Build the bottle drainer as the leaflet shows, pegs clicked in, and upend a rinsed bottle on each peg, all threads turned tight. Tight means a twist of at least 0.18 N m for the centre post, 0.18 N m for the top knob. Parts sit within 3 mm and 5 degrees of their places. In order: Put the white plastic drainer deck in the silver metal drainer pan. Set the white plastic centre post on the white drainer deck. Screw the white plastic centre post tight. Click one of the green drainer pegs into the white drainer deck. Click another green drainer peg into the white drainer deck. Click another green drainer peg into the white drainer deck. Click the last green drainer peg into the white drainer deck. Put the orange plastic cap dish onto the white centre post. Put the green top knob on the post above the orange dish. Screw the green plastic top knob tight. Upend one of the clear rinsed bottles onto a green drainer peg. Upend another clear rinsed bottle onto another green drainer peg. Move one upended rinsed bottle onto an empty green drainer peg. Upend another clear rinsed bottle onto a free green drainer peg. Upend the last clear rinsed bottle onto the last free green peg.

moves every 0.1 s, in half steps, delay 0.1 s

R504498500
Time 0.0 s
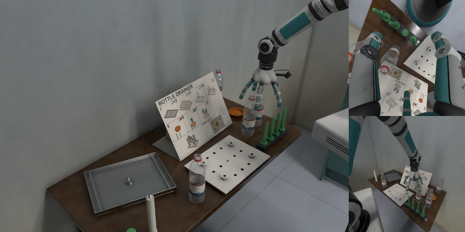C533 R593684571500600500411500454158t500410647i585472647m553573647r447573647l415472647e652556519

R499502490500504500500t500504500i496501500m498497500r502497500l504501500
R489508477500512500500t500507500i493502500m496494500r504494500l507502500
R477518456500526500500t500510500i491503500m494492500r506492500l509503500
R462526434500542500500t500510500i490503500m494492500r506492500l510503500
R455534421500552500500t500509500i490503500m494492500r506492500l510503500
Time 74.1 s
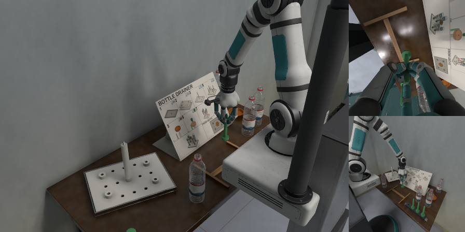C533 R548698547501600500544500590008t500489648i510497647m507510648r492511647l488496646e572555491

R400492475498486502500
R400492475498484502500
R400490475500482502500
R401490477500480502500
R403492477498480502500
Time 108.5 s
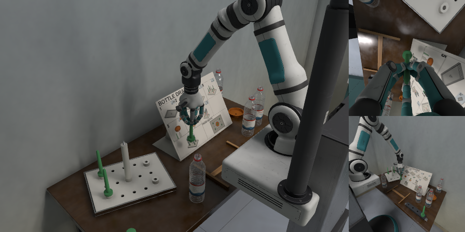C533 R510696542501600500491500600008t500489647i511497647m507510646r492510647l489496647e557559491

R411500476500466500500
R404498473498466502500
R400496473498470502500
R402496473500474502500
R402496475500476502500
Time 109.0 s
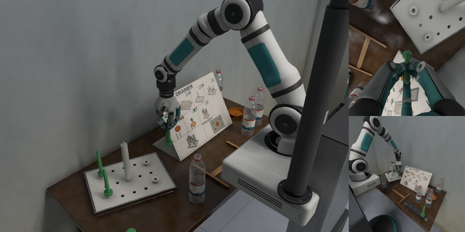C533 R484696535501600500459501591008t500489647i511497647m507510646r492510647l489496647e545565490

R409496476500480502500i482504489m492488492r509486491l517505490
R431496482500488502500
R458496489500494502500
R483496496
hold
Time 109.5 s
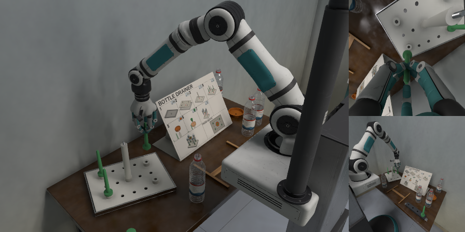C533 R462695529501600501445500584008t500489647i511497647m507510646r492510647l488496647e534572489

hold
hold
hold
R504498502
R506498501
hold
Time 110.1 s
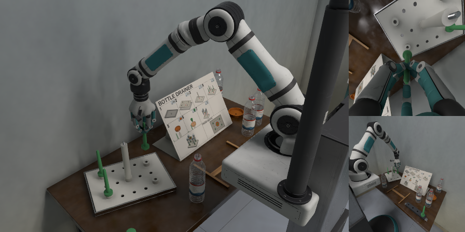C533 R462695529500600500445500584008t500489647i511497647m507510646r492510647l488496647e534572489

R504498502500498500500
hold
hold
R502512496
R499528492500500498500
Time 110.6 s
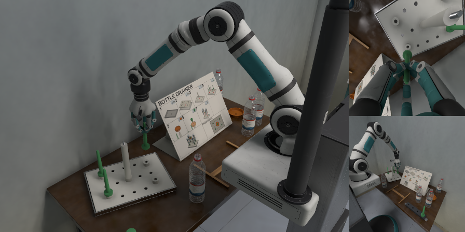C533 R462696529500600500445500583008t500489647i511497647m507510646r492510647l488496647e534572489

R497542490502498496500
R495548493
R499548494
R502542498
R504532500
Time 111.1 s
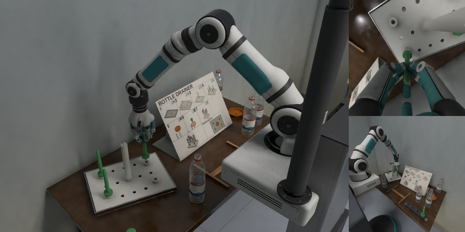C533 R461708527502600501444501583008t500489647i511497647m507510646r492510647l488496647e528578491

R504524502
R504522500
R506524499
R506526497
R508528497
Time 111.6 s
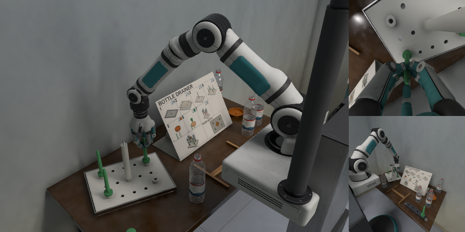C533 R461714528502600501444500583008t500489647i511497647m507510646r492510647l488496647e525581492

hold
R508520497i484505490m491488491r510486490l517506489
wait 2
R506508499
R504498500t500508496i488504493m494491494r508489493l513504493
R502496500t500503499i495501498m498497498r503496498l505501498
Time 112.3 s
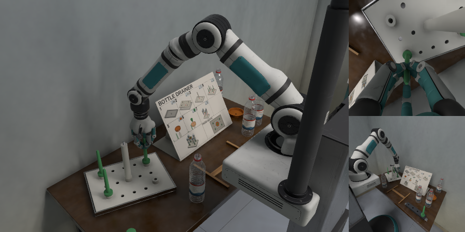C533 R461715528502600501444500583008t500489647i511497647m507510646r492510647l488497647e525582492

Rt500500499i500500499m500500499r500500499l500500499
Rt500500499i500500499m500501500r500500499l500500499
Rt500499499i500500499r500500499l500500499
Ri501500500m500501500r500501500l499500500
Rt500497500i503499500m502502500r498502500l498499500
Rt500493500i507497499m505506499r496505499l493498499
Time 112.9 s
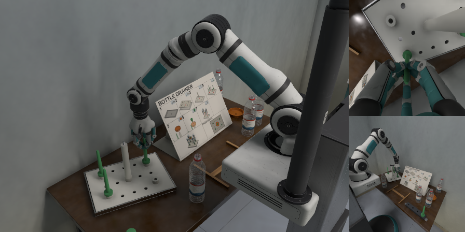C533 R461715527502600501444500583012t500487647i513496647m508512646r491512647l486496647e525582492

Rt500491500i509497499m506508500r495508499l491497499
Ri507497500m505506501r496505500l493498500
Rm502503501
hold
R504496500m500499500
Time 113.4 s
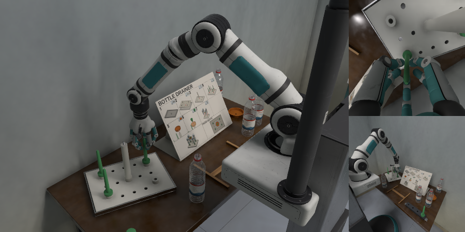C533 R461715527502600501444500583030t500477647i521493646m514519646r486518647l478493647e525582492

R504482500
R502464500r501500500
R502442500
R506432501t500499500i501500500m500501500r500501500l499499500
R519442506500502500500
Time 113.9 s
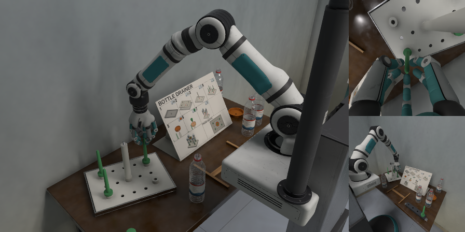C533 R461706527502600501444500583029t500477647i521493646m514518646r487519647l478493647e528578491

R538460514500506500500
R565474523500512500500
R588480530500516500500
R600484533500518498500
R602486532500518498500
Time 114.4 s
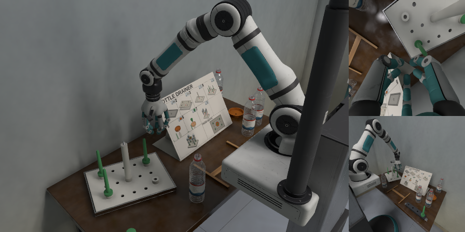C533 R477697533502600501453500588031t500476647i522493646m514519646r486519647l477492647e539568490

R600490533500518500500
R601490535500518500500
R601492535500518498500
R600492533500518498500
R600492533500518500500
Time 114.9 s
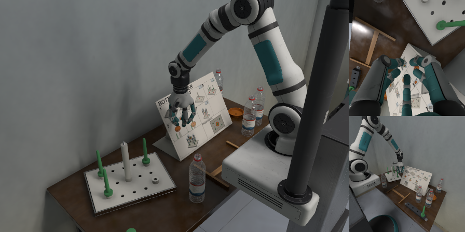C533 R504695542502600500468501595031t500476647i522493646m514519646r486519647l477492647e553561491

R602494532502518500500
R602494532502518498500
R600494533500520498500
R600494533500522500500
R602496530500524500500
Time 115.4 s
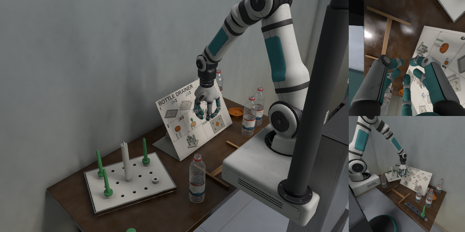C533 R532693552502600500486500599031t500476647i522493646m514519646r486519647l477492647e566557492

R602496530500526498500
R600496531502530498500
R598496529502532500500
R596496527500534500500
R589498524500536498500
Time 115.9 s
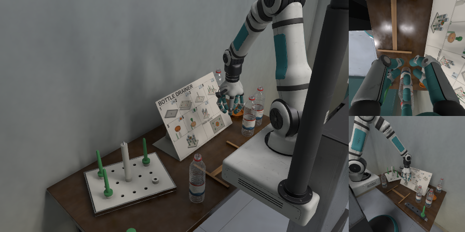C533 R559692560501600499514500599031t500476647i522493646m514519646r486519647l477492647e576555493

R581500521502538498500
R573500520502538500500
R569502520500536500500
R569506522500536500500
R571508526502536500500
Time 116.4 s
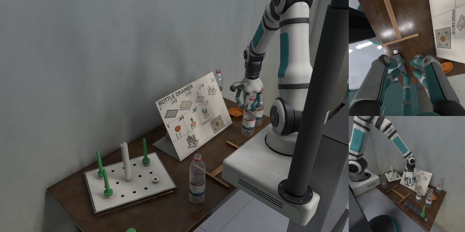C533 R580693566500600499548501588031t500476647i522493646m514519646r486519647l477492647e584556497

R580510531502536500500
R589512536500534500500
R591514540500526498500
R594516543502516498500
R592516544502508500500
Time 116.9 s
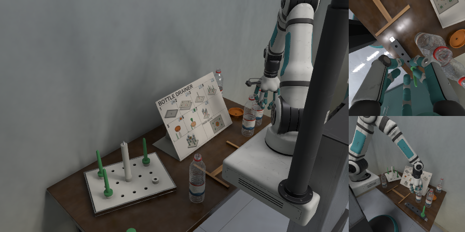C533 R604696577500600499572501570031t500476647i522493646m514519646r486519647l477492647e592561505

R592516544
R590518544
R583516541
R562512531
R538506518
